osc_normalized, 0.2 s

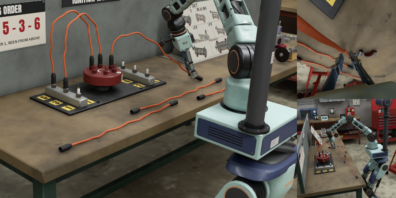R 490 -365 49, -21 -31 -93, 82 -57 0, 26. Base. Camera -655 1306 659, 60 -72 -35, -76 -65 5

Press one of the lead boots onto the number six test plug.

[0.007, -0.047, -0.016, -0.046, 0.038, 0.142, 0.62, 0.000, 0.000, 0.000]
